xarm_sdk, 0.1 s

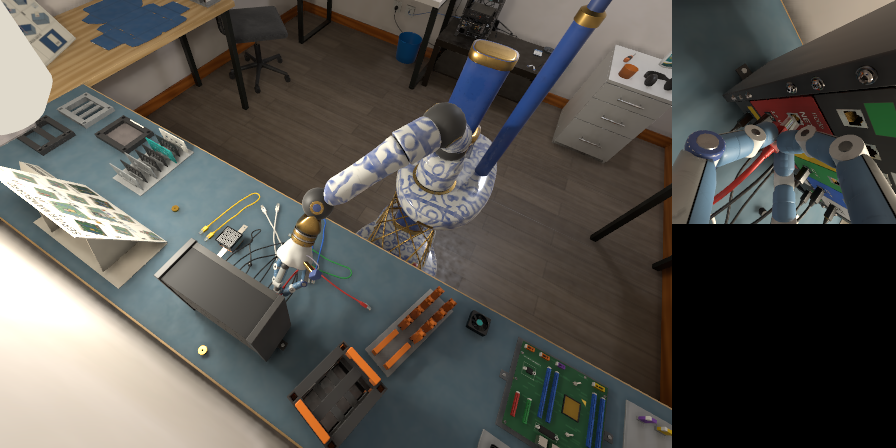R 703 -248 181, 66 -7 -74, 29 -90 34, 5, tips 0 -14 146, 2 1 140, -12 7 146. Base. Camera 905 -47 953, -49 -18 -85, -44 89 7
arm.set_servo_cartesian([703.0, -248.2, 180.8, 155.7, -35.2, 32.3])
arm.set_gripper_position(29)
arm.move_thumb(0.0, -14.4, 145.5)
arm.move_index(2.2, 1.0, 140.3)
arm.move_middle(-12.5, 7.2, 146.1)
base.move(0.0, 0.0, 0.0)

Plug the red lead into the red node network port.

arm.set_servo_cartesian([703.0, -248.2, 180.9, 155.6, -35.6, 31.7])
arm.set_gripper_position(0)
arm.move_thumb(0.0, -7.9, 142.5)
arm.move_index(0.2, 0.0, 139.4)
arm.move_middle(-5.9, -0.3, 141.6)
base.move(-0.1, 0.0, 0.0)
